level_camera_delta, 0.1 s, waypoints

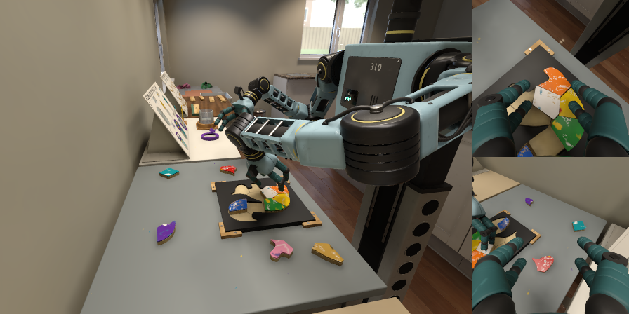R -23 262 848, -52 57 -63, -77 0 64, 79, tips 19 -48 131, 19 48 131, -19 48 131, -19 -48 131. L 110 361 639, 41 83 39, 79 -11 -60, 60, tips 19 38 131, 19 -38 131, -19 -38 131, -19 38 131. Base. Camera 422, 0 41 91, 100 -1 0

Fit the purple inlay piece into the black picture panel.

R500500500500500500499t500500500i500500500m500500500r500499500 L503499504500500500499t500500500m500501500r500500500 B500500500
